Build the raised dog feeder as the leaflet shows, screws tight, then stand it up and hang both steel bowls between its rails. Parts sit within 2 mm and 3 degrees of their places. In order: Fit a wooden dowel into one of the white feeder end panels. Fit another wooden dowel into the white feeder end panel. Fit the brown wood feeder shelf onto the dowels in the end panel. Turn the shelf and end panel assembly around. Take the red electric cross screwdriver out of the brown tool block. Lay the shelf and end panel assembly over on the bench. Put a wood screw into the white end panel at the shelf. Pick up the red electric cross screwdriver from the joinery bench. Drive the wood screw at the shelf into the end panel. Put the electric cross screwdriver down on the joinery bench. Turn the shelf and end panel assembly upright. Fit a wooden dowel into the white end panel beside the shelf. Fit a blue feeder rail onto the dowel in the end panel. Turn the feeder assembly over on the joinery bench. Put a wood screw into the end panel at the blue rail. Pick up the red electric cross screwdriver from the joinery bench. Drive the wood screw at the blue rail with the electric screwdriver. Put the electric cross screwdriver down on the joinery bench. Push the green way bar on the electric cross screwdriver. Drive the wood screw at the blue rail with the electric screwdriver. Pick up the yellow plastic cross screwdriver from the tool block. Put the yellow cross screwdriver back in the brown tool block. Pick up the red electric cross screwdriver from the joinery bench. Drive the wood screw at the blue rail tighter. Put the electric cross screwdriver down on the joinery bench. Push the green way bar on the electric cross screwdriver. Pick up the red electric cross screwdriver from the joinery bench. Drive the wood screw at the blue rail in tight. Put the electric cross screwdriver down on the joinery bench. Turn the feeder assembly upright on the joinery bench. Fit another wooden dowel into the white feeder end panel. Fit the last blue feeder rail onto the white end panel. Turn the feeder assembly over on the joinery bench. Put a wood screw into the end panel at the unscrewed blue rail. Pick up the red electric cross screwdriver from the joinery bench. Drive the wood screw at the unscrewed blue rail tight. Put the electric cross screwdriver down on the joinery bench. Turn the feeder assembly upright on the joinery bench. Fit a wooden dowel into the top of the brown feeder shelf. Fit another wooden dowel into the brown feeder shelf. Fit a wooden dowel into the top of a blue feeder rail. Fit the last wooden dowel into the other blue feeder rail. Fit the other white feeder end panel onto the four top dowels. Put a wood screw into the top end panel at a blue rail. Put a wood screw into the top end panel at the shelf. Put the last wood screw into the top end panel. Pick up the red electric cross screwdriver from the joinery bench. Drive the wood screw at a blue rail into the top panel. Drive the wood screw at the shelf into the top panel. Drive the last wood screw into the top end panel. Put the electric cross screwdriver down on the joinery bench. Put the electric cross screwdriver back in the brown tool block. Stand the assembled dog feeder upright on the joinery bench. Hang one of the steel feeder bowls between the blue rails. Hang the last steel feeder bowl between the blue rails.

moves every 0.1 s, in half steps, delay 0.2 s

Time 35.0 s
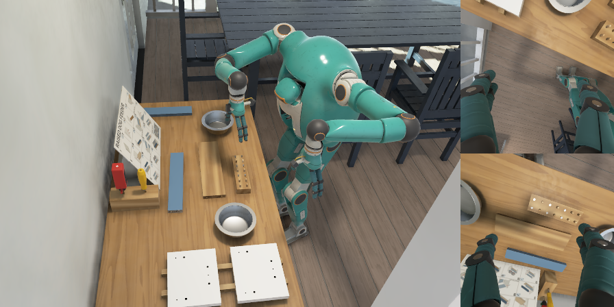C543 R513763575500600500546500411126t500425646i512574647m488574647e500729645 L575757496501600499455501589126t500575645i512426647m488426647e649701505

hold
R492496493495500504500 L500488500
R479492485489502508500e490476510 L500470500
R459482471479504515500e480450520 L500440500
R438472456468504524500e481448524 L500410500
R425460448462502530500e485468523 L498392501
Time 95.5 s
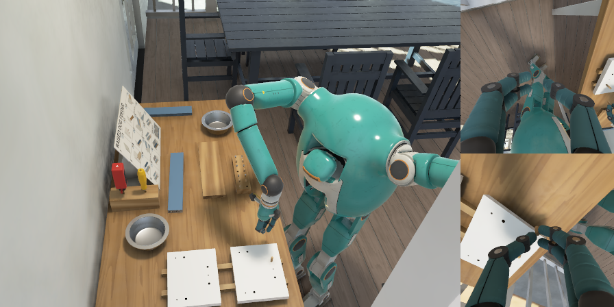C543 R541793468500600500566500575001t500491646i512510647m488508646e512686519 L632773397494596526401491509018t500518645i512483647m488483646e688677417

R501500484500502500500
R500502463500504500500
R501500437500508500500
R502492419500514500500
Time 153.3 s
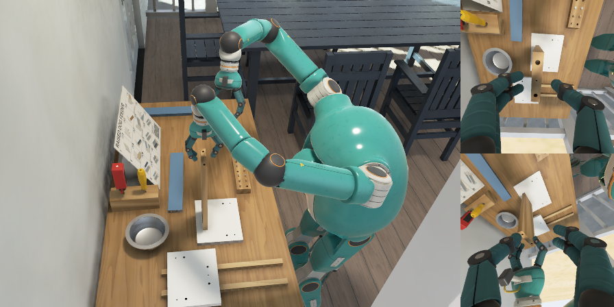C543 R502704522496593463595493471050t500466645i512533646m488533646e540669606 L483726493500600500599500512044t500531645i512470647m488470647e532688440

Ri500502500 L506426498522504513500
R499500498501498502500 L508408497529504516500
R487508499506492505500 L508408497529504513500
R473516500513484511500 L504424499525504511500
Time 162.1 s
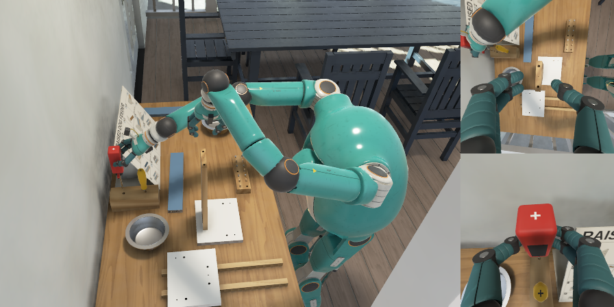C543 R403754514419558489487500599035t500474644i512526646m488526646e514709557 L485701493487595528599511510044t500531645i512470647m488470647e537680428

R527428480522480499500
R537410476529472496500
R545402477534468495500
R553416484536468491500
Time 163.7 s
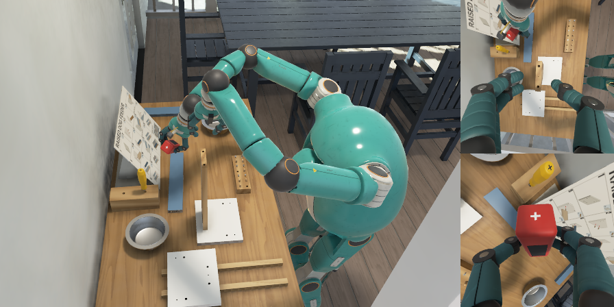C543 R454760540463592513416461538035t500474644i512526646m488526646e522685588 L485701493487595528599511510044t500531645i512470647m488470647e537679428

R564582557536480471500
R559590553533482471500
R557596550533482471500
R555596551535480470500
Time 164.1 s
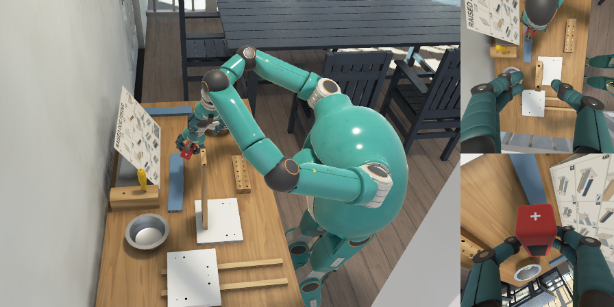C543 R467775552477592531406471518035t500474644i512526646m488526646e521688588 L485701493487595528599511510044t500531645i512470647m488470647e537680428

R554594550533482471500
R549592546533484474500
R539584536525486479500e485554466
R527572523515490487500
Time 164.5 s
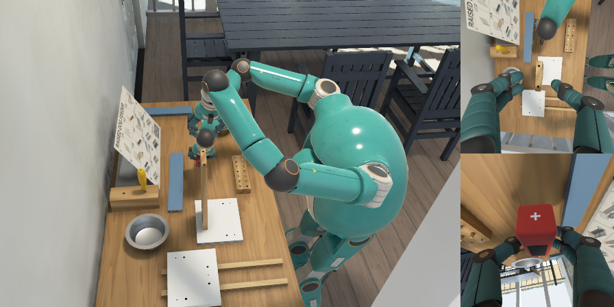C543 R480799564492584553400492498035t500474644i512526646m488526646e516703583 L485701493487595528599511510044t500531645i512470647m488470647e537680428

R513552511508496494500
R505540504
R500522500
R500510500
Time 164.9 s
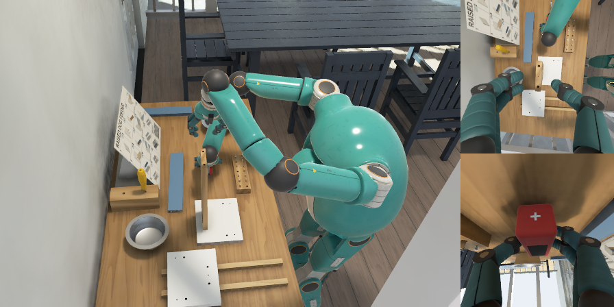C543 R484811568495580559400499493035t500474644i512526646m488526646e515710579 L485701493487595528599511510044t500531645i512470647m488470647e537680428

R500502497
hold
hold
hold
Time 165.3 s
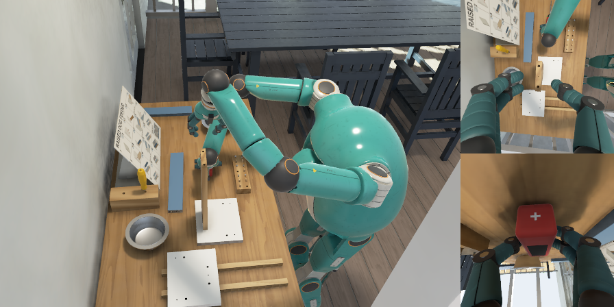C543 R484813568495580559400498493035t500474644i512526646m488526646e514713578 L485701493487595528599511510044t500531645i512470647m488470647e537680428

R500500500t500520493i500484496m500483495
Rt500499500i500499500m500499500
Rt500499500i500501500m500501500
Rt500498500i500503500m500503500
Rt500498500i500504500m500503500
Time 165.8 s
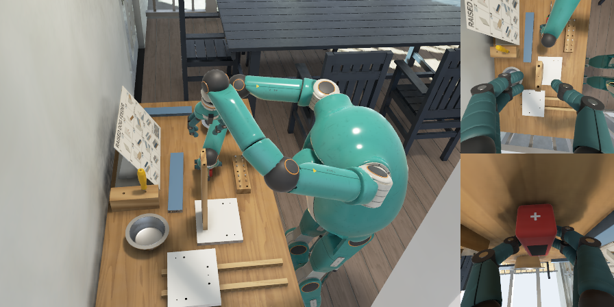C543 R484814568495581559400498493038t500472645i512527647m488527647e514713578 L485701493487595528599511510044t500531645i512470647m488470647e537680428

R500498500t500493500i500508500m500508500
Rt500488501i500510500m500510500
Rt500491501
hold
hold
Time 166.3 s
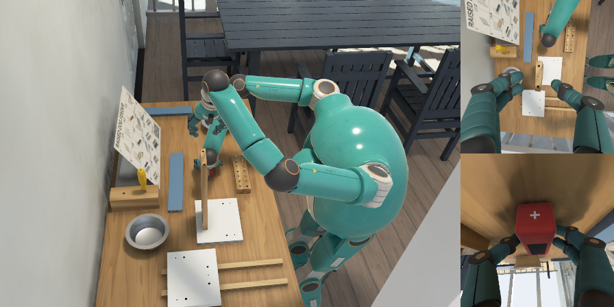C543 R484813568495580559400498493052t500465645i512534647m488534647e514713578 L485701493487595528599511510044t500531645i512470647m488470647e537680428

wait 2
R500496497
R501488492
R501476482
R501460472
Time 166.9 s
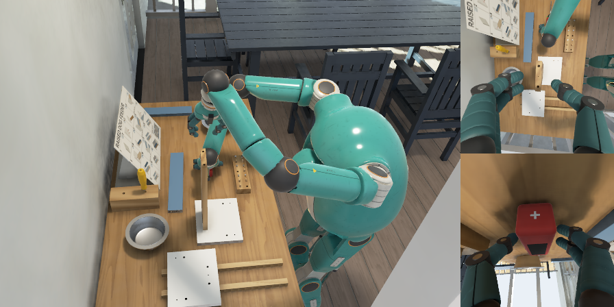C543 R484813568495580559400498493062t500460646i512539647m488539647e514713578 L485701493487595528599511510044t500531645i512470647m488470647e537680428

R502456469
R504466475
R501480484
R500492493
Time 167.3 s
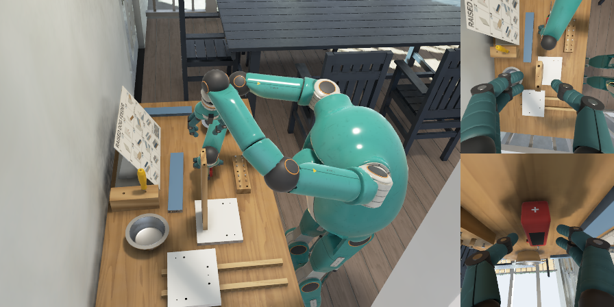C543 R484806562494581559400498493062t500460646i512539647m488539647e514708576 L485701493487595528599511510044t500531645i512470647m488470647e537680428

hold
hold
hold
R496480501495502504500t500505500i500495500m500495500 Li500499500
R492458499489508508500
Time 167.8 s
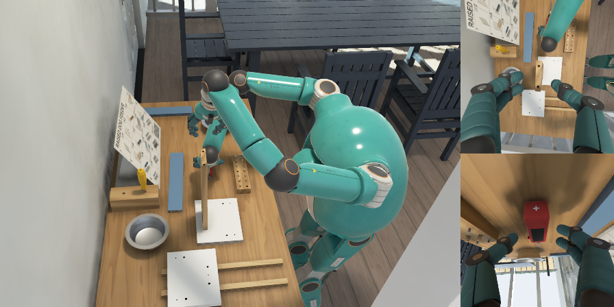C543 R484803560495580559400498493062t500460646i512539647m488539647e514707575 L485701493487595528599511510044t500531645i512470647m488470647e537680428

R489436495482518516500t500505500i500495500m500495500 L503502498500494497500
R490432493480528520500t500505500i500495500m500495500 L505508494500486493500
R486448488481538519500t500505499i500496499m500496499 L508514487499472486500
R488474484486548515500t500517496i500487498m500487498 L511522482500458480500
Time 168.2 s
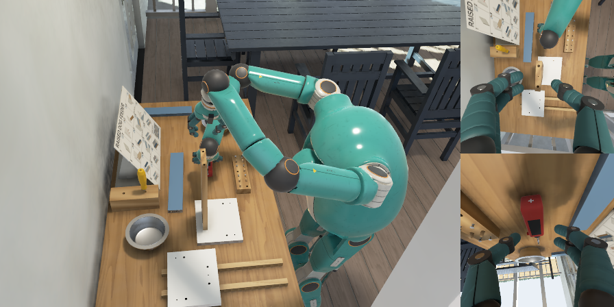C543 R483796560493584553400492500053t500464646i512535647m488535647e516700580 L485701493487595528599510512044t500531645i512469647m488470647e537680428

R489490481491554512500t500506499i500496499m500496499e496502488 L513526478502452476500
R489494478491556512500t500497501i500501501m500501501e495506484 L514526475503448473500
R490496480490556510500e496508488 L517526475501448472500
R491496482490558510500 L516524478500448473500
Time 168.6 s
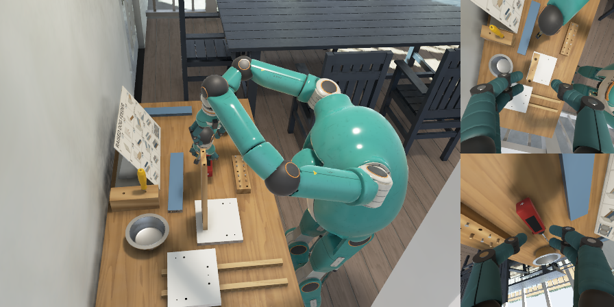C543 R481788556499589545408482534032t500476644i512526645m488526645e517696583 L488705490493596525592497539044t500531645i512469647m488470647e537681425

R494500482493558510500 L516528478500448473500
R491498482491556512500 L515526477501448474500
R490496480491554512500 L514526475501448474500
R491498482491556512500 L515526477500448473500
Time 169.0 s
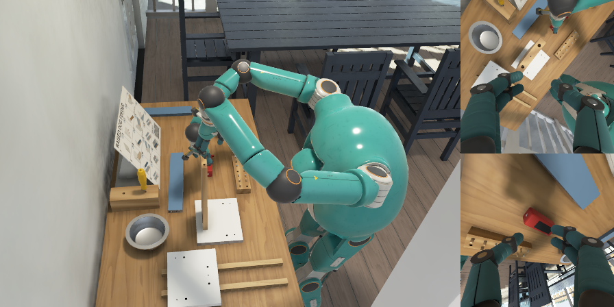C543 R479787552510592537433479571044t500469646i512530647m488530647e516699581 L491711485503597525568480571044t500531645i512469647m488470647e538683421

R491498482490556510500 L515526477501448472500
R493498483490556510500 L515526477503448473500
R493498480491556512500 L517528475501448474500
R493498480491556512500 L517526475501448474500
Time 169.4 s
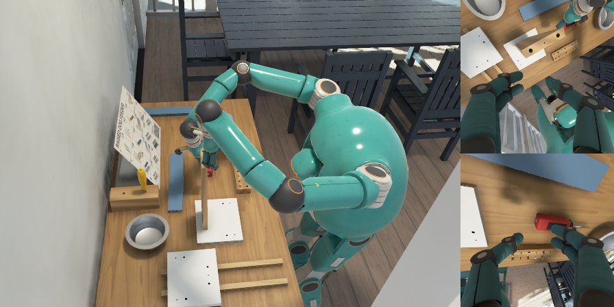C543 R477787547516596525469481593044t500469646i512530647m488530647e516700581 L495717479511595529531469590044t500531645i512469647m488470647e540686415

R491496482490558510500e504490509 L517526475501448472500e518508464
R493498483490558510500 L517526475501448472500
R493496480491556512500 L515528474501448474500
R496498481493556510500 L514528475501450474500
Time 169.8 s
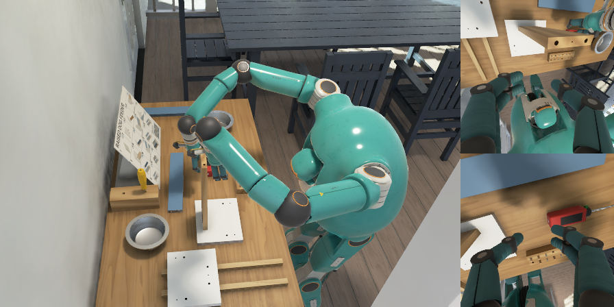C543 R476787543516598511512487598044t500468646i512530647m488530647e517699583 L499723474517592535488467593044t500531645i512469647m488470647e543689407

R496494481493556508500 L516526478501450472500
R498492484492556503500 L516524481500452470500
R504484485494554495500 L512522486500454466500
R511478485494552485500 L511520495499460461500
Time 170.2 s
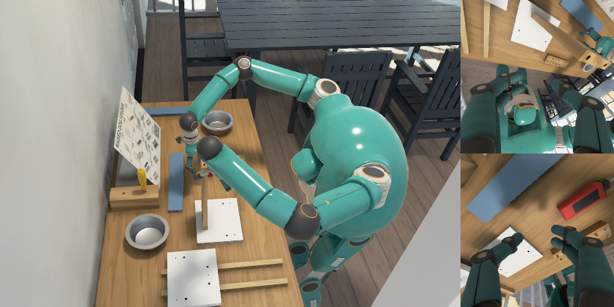C543 R474786538511599499552495585044t500468646i512530647m488530647e518697586 L502728469520588543448472581044t500531645i512469647m488470647e548692399

R517474485493552478500 L507520500499462458500
R518472487494552475500 L507520500500464456500
R521470487495550474500 L508518501501464454500
R521468487494550472500 L508518501500464456500
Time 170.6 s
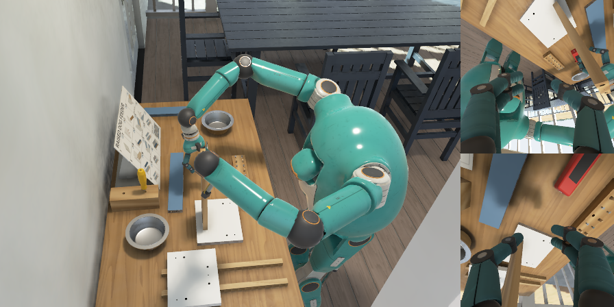C543 R477781535518598489581491558044t500468646i512530647m488530647e518696587 L505733468529581550420492559044t500531645i512469647m488470647e549694397

R521468487493550473500e505492511 L508520501500464456500e502512493
R521470487494550475500 L508520501501464457500
R521470487495550474500 L510518500501464457500
R522472486494552472500 L510520500500464456500
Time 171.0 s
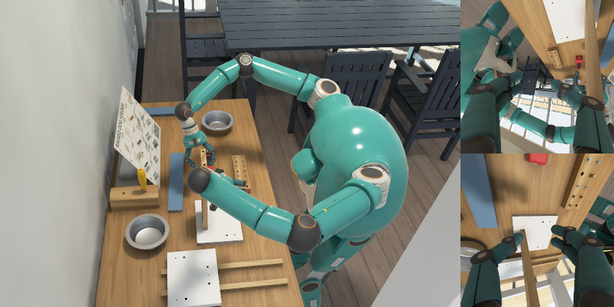C543 R481774532531592475594475524044t500468646i512530647m488530647e519696589 L507737468539569560409522535044t500531645i512469647m488470647e549698396

R522470486493552473500 L510520500500462456500
R521470487493550473500 L510520500500464456500
R522470489494550472500 L510518500500464456500
R521474487494550472500 L508520501500464456500
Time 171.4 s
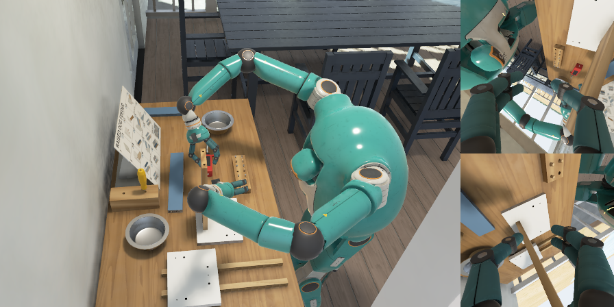C543 R486768528536584459590457489044t500468646i512530647m488530647e522694595 L509741469541556572415551509044t500531645i512469647m488470647e551702393

R515482487496546468500 L503520500500466453500
R507494490498540464500 L497520500499470451500
R498510491501534457500 L486520501498476450500
R493520490500530453500 L480520503499480448500e482518516
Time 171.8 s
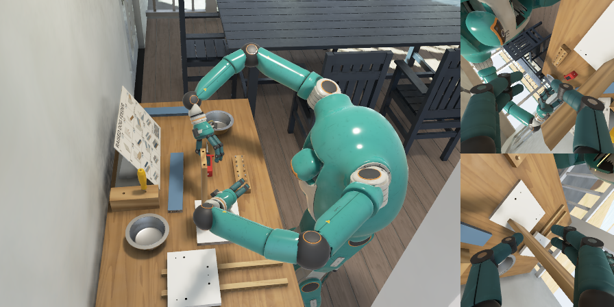C543 R490762525535574443569438462044t500468646i512530647m488530647e525692602 L511744469538542582437577489044t500531645i512469647m488470647e554706389

R490526490501528450500 L477520502500480446500
R490526493501526450500 L477518502500480446500
R491528492499528448500e480548473 L478520501499480444500
R491528492499528448500 L478520501499482444500
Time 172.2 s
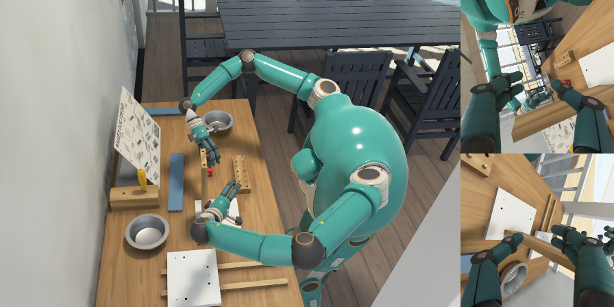C543 R489765523544561434534421449044t500468646i512530647m488530647e522699599 L507748470537529588474594481044t500531645i512469647m488470647e551710391

R490526493501526450500 L478520501500482446500
R491526492501526450500 L477520502500480446500
R491526492501528450500 L478520501500480446500
R493528490502528449500 L478520501500480446500
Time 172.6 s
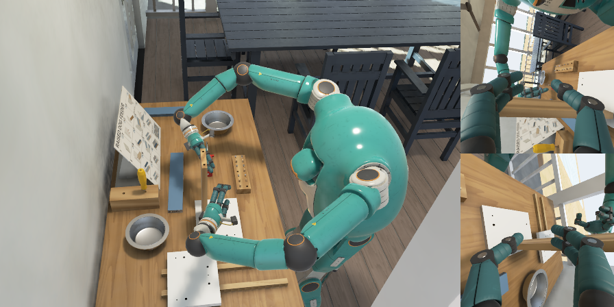C543 R487770521550543425491417446044t500468646i512530647m488530647e518710593 L502752470533514593517596479044t500531645i512469647m488470647e549716394

R491526492501528450500 L480518503498480447500
R493528490501528450500 L480520503497480445500
R494528492501528450500 L478518501499480444500e500506500
R494526492501526450500 L480518500500482446500e500504500
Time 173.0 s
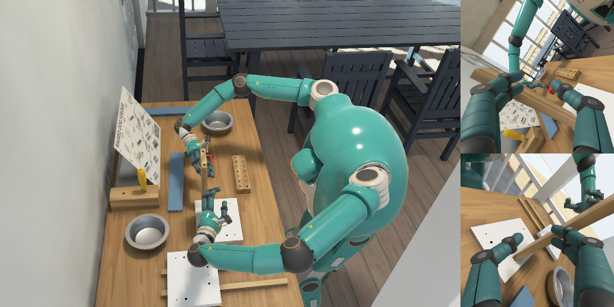C543 R485775519546525415450429451044t500468646i512530647m488530647e518721591 L497756470522504597557581484044t500531645i512469647m488470647e548720395

R492526493501526450500 L480518500500482446500e503504498
R493526490501528450500 L480518503500480446500e504502495
R493524490502528452500 L480518503498480447500
R494524492502526452500 L481518501498480447500
